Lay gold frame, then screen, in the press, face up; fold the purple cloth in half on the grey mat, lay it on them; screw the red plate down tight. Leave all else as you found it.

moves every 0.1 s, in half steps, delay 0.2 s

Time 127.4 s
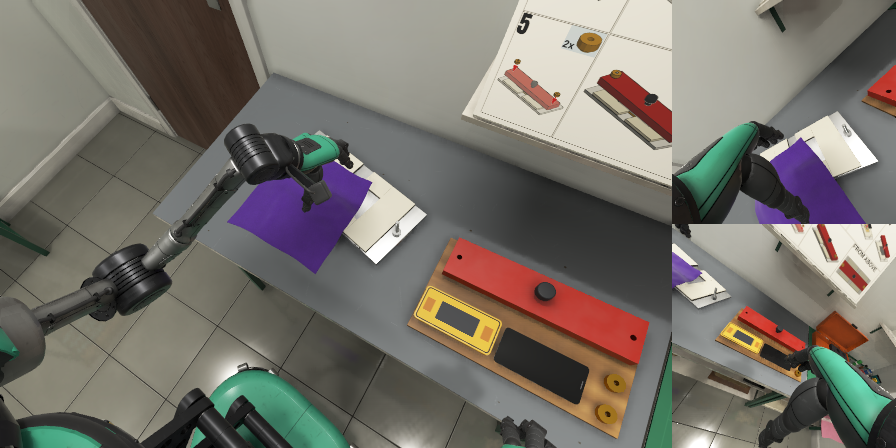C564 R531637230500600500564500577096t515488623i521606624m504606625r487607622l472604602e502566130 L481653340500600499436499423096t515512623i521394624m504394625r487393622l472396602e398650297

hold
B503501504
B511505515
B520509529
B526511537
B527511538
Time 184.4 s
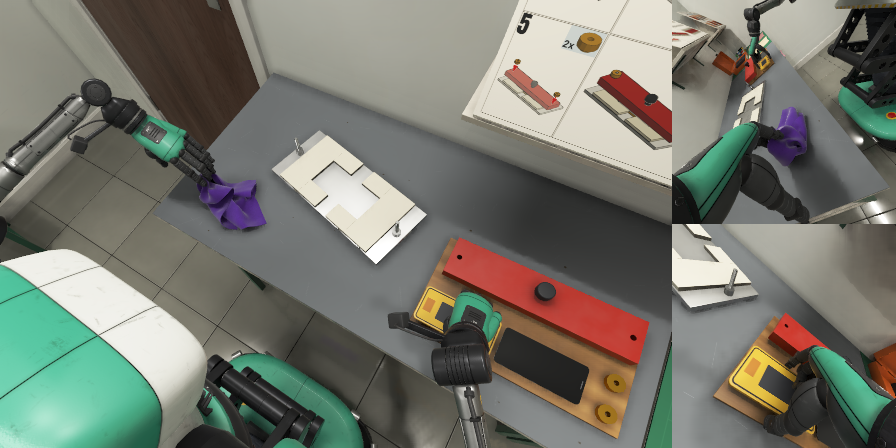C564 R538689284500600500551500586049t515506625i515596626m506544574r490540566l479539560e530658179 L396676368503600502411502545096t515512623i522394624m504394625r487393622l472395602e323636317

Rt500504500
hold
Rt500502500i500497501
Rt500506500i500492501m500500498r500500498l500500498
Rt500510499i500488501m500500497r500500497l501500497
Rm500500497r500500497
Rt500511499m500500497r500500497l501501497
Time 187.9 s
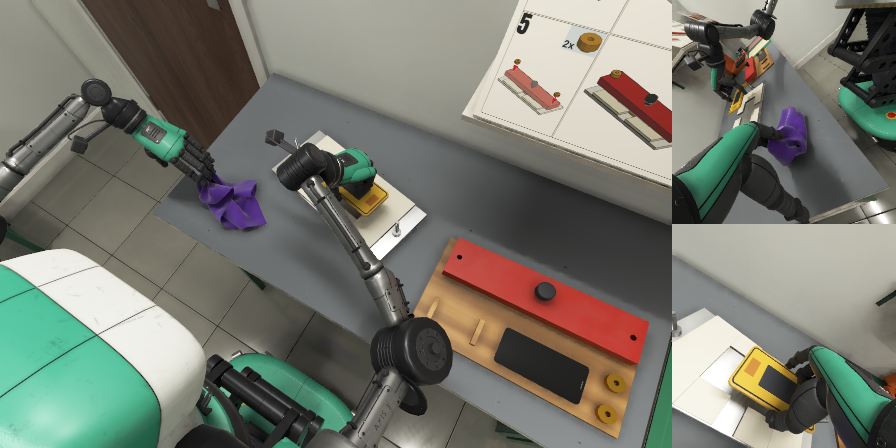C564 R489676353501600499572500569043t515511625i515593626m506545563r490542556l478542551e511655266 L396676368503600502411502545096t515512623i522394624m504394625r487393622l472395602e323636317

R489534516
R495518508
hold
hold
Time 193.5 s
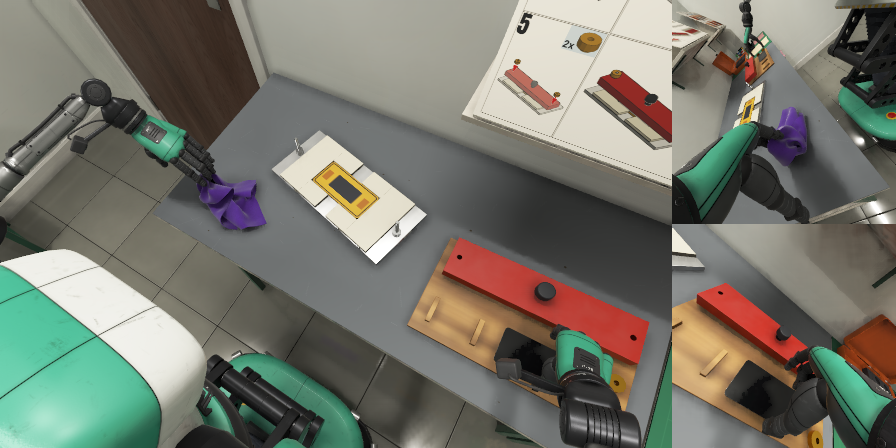C564 R571680264500600500551500586054t515500625i515594626m506544574r490540566l478539559e528606169 L396676368503600502411502545096t515512623i522394624m504394625r487393622l472395602e323636317

hold
R501514502
R502528503
R502534503
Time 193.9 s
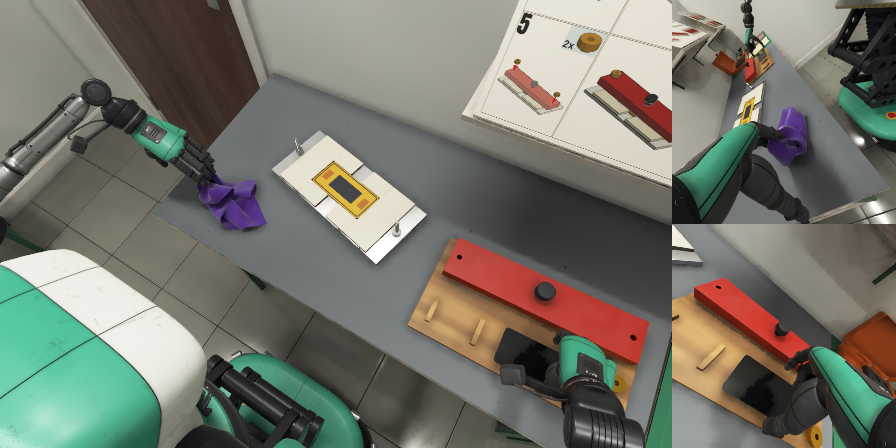C564 R572681263500600500551500586054t515500625i515594626m506544574r490540566l479539559e528606169 L396676368503600502411502545096t515512623i522394624m504394625r487393622l472395602e323636317

R501532502
R500528500
R500524500
R500514500
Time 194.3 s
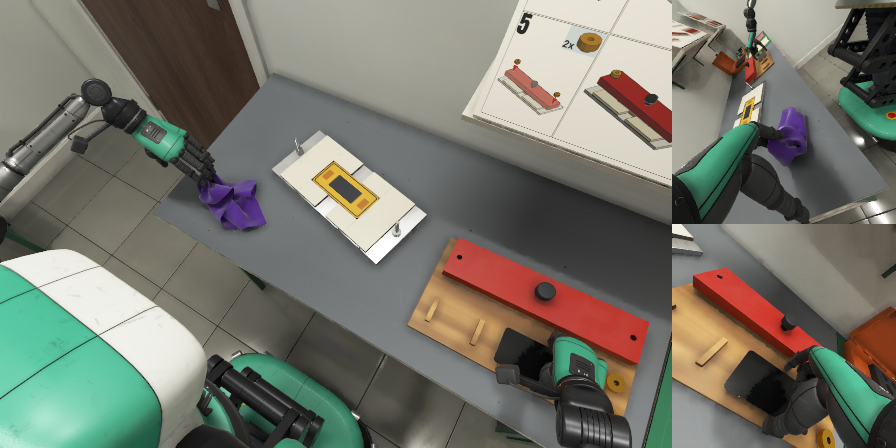C564 R572688264500600500551500586054t515500625i515594626m506544574r490540566l479539559e530608170 L396676368503600502411502545096t515512623i522394624m504394625r487393622l472395602e323636317

hold
Rt500502500i500497500
Rt500506501i500492501m500500498r500501498l500500498
Rt500510501i500489501m500500497r500500497l501500497
Rt500507500i501491501m500500497r500500497
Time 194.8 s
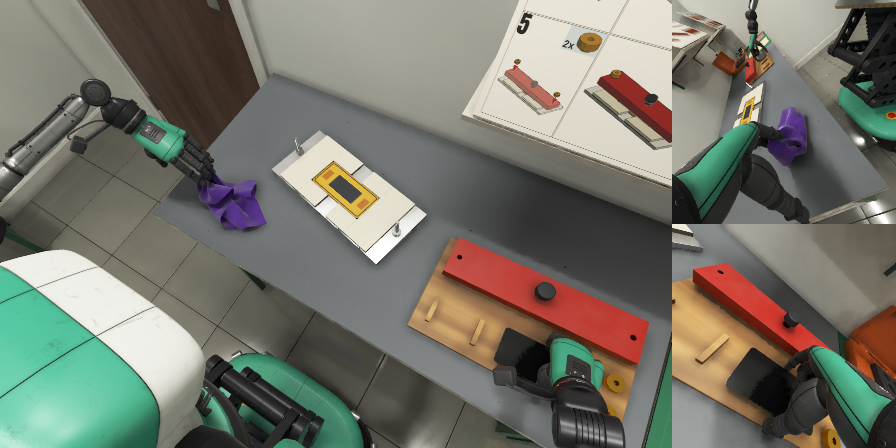C564 R573690264501600501551499586053t515500625i515593625m506544574r490540566l479539559e531609171 L396676368503600502411502545096t515512623i522394624m504394625r487393622l472395602e323636317

Rt500505500i501494500m500500497r500500497l501501497
Rt500504500i501496500m500500497r500500497
Rt500503500i501497500m500500497r500500497l500501498
Ri500498500m500500497r500501498
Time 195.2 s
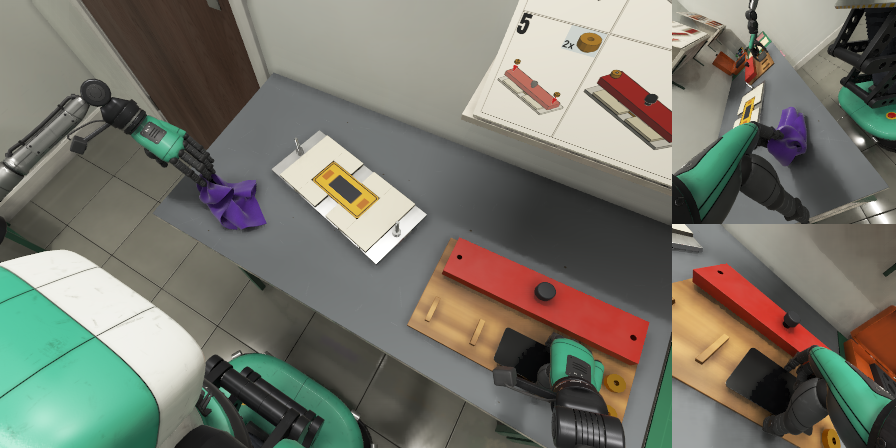C564 R573690264501600501551499586050t515502625i515590626m506544570r490540563l479539556e530609171 L396676368503600502411502545096t515512623i522394624m504394625r487393622l472395602e323636317

Rt499502500m500500499
Ri500499500
R500500500m500500501
R500496500t500501500r500500501l500500501
R500496500t500503500i500497500m500500501
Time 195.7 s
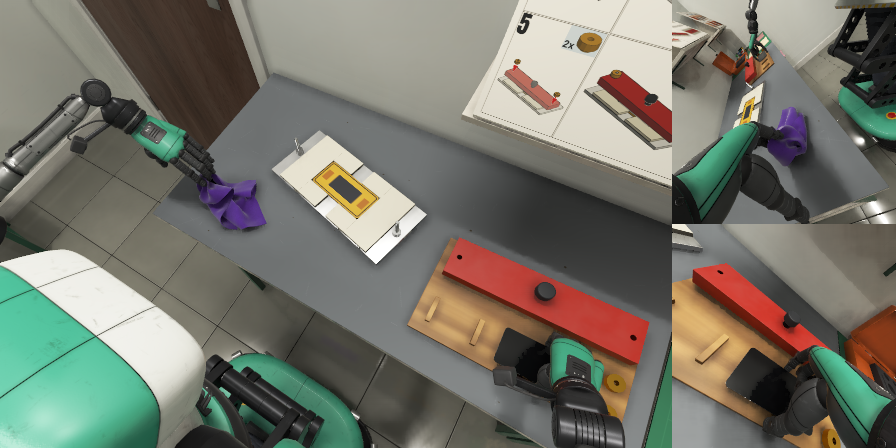C564 R573690264501600501551499586050t515502625i515590625m506544567r490541560l479540554e531609171 L396676368503600502411502545096t515512623i522394624m504394625r487393622l472395602e323636317

Rt500503500i500497500m500500501
Rt500503500i500497500
Rt500503500i500497500
R500498500m500500501
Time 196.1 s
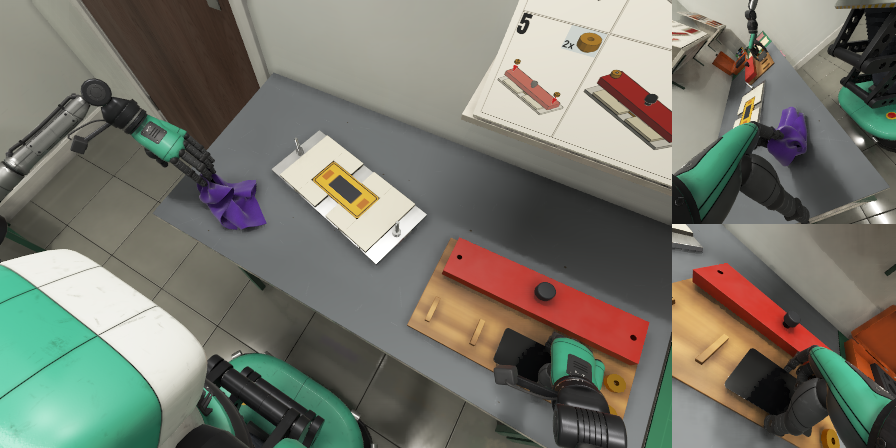C564 R573690264500600500551500586046t515505625i515588625m506544568r490541561l478540555e531609171 L396676368503600502411502545096t515512623i522394624m504394625r487393622l472395602e323636317

Rt500503500i500497500
hold
Rt500503500i500496500
hold
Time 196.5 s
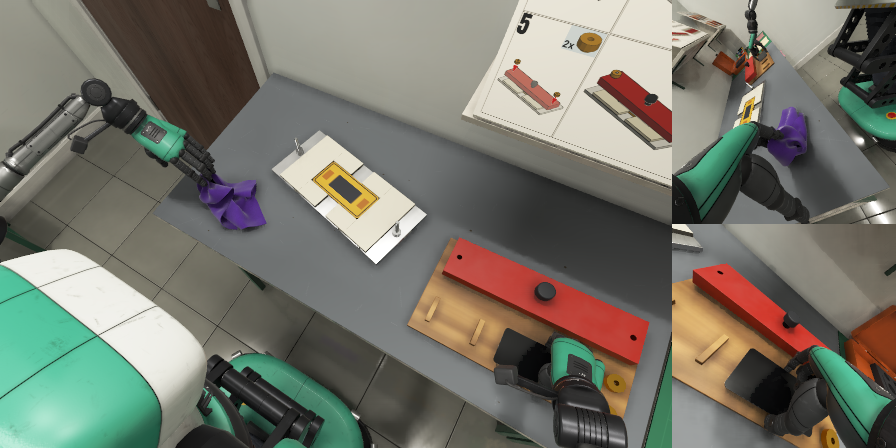C564 R573689264500600500551500586046t515505625i515587625m506544569r490541561l478540555e530609171 L396676368503600502411502545096t515512623i522394624m504394625r487393622l472395602e323636317

hold
R494478506
R487456513
R469442533500502500500
R453440553500504500500
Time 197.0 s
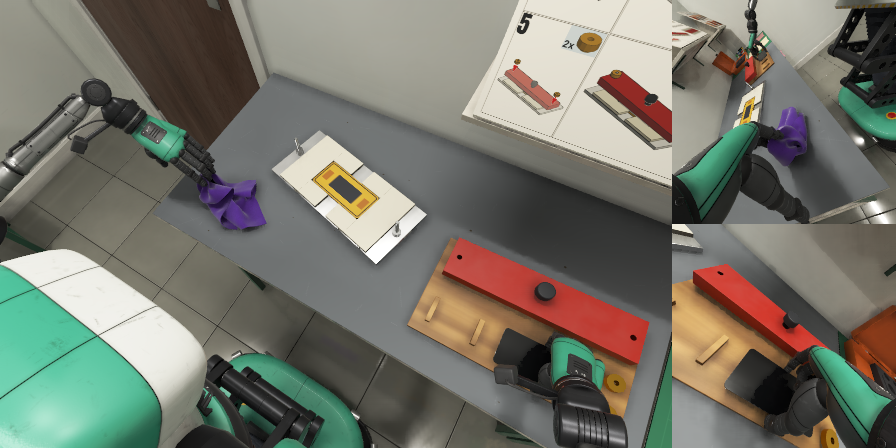C564 R573689264500600500551500586045t515505625i515587625m506544569r490541561l478540555e530609171 L396676368503600502411502545096t515512623i522394624m504394625r487393622l472395602e323636317

R441444568500506500500
R435454573500506500500
R431470578500506500500
R429486579500508500500
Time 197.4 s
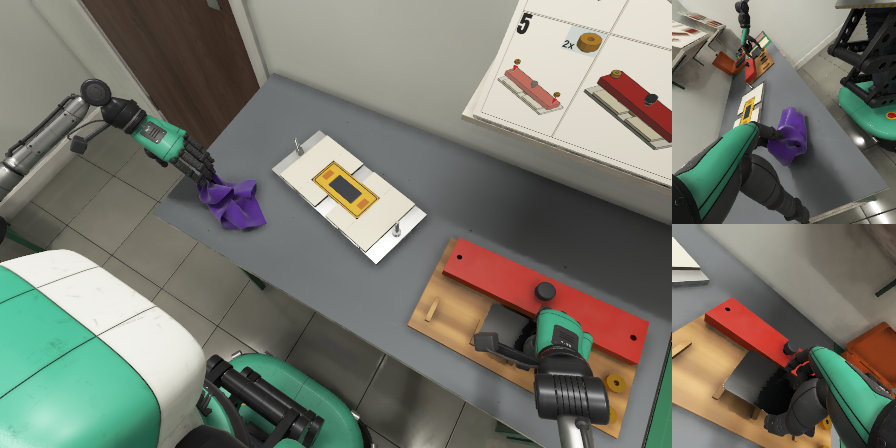C564 R563676275500600500554500584045t515505625i515587625m506544569r490541561l478540555e532612172 L396676368503600502411502545096t515512623i522394624m504394625r487393622l472395602e323636317

R429496582500508500500e531646596
R427498583500508500500
R425496584500508500500
R423498584500508500500
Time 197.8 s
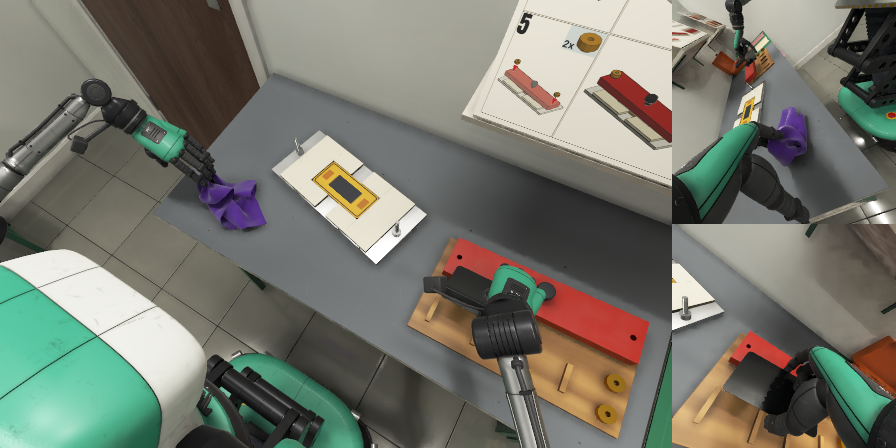C564 R548672291500600500558500581045t515505625i515587625m506544569r490541561l478540555e540638187 L396676368503600502411502545096t515512623i522394624m504394625r487393622l472395602e323636317

R423498584502506499500
R424500583502506499500
R426500582500508500500
R426500582500508500500
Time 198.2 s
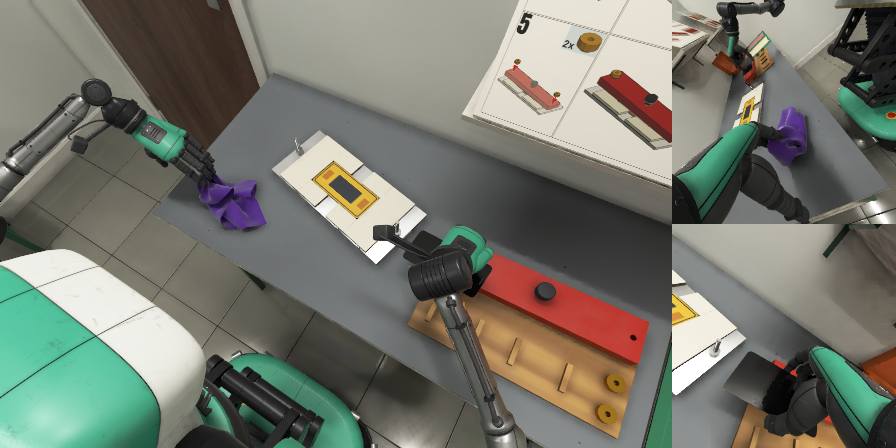C564 R534671307499600500563500578045t515505625i515587625m506544569r490541561l478540555e539655213 L396676368503600502411502545096t515512623i522394624m504394625r487393622l472395602e323636317

R424500583500508500500
R426500582500508500500e457496602
R426498582502506499500e453490595
R428500580502506499500e447488589
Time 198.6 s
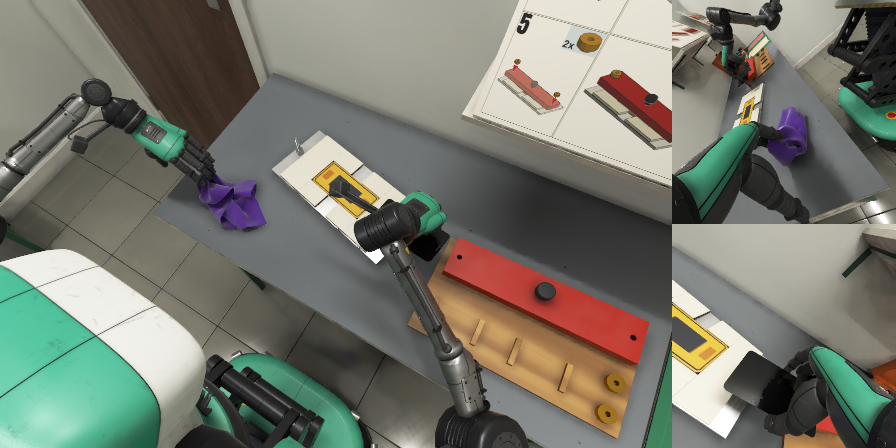C564 R516672327499600500568501574045t515505625i515587625m506544569r490541561l478540555e532659238 L396676368503600502411502545096t515512623i522394624m504394625r487393622l472395602e323636317

R429504575502508499500
R435512569502508499500
R447522559e455490549
R459534547e472484531
